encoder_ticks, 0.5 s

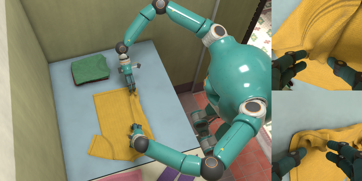R joints 129 68 -127 88 -18 49 85, 545 -167 42, -7 60 -80, -11 79 60, 35, tips 0 -27 146, 12 26 147, -12 24 146. L joints 107 66 -89 87 -52 49 94, 585 112 42, 6 -60 -80, 43 74 -52, 36, tips 0 27 145, 12 -26 147, -12 -26 146. Torso joints 397. Base. Camera 668 690 1340, -10 -54 -84, -98 20 -2
3514,2817,605,3044,1845,2611,3020,35,0,-27,146,12,26,147,-12,24,146,3268,2800,1032,3040,1457,2607,3115,36,0,27,145,12,-26,147,-12,-26,146,397,0,0,2048

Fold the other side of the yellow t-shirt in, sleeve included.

3506,2850,631,3004,1814,2672,3019,35,0,-27,145,12,26,147,-12,26,146,3269,2830,1040,3011,1486,2651,3065,35,0,27,145,12,-26,146,-12,-26,146,395,0,0,2048
